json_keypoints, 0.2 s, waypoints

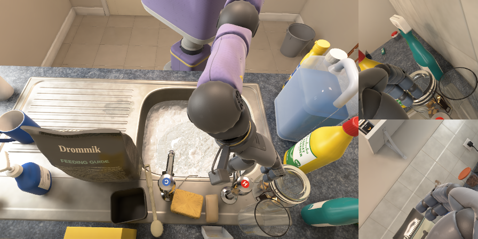R 407 -67 1285, 3 100 5, 100 -2 -8, 83, tips 17 -11 104, 26 92 107, 7 92 107. L 506 614 1129, 11 9 -99, 72 -69 2, 67, tips 17 1 106, 26 -81 107, 7 -81 107. Camera 685 590 1521, -36 -35 -86, -72 69 2
{"right": {"points": [404.2, -187.3, 1279.2, 356.3, -66.3, 1289.4, 458.5, -68.6, 1280.8], "thumb": [16.7, -10.8, 104.2], "index": [26.3, 91.7, 106.6], "middle": [7.2, 91.7, 106.6]}, "left": {"points": [492.7, 603.7, 1247.6, 537.6, 584.1, 1129.8, 475.2, 644.1, 1127.9], "thumb": [16.8, 0.9, 105.7], "index": [26.3, -81.3, 106.7], "middle": [7.2, -81.3, 106.7]}}

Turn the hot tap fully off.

{"right": {"points": [404.2, -187.1, 1279.1, 356.2, -66.2, 1289.3, 458.4, -68.4, 1280.8]}, "left": {"points": [496.1, 615.3, 1223.9, 531.2, 593.7, 1104.8, 480.8, 652.1, 1104.4], "thumb": [16.8, -4.1, 105.7], "index": [26.3, -76.3, 106.7], "middle": [7.2, -76.3, 106.7]}}
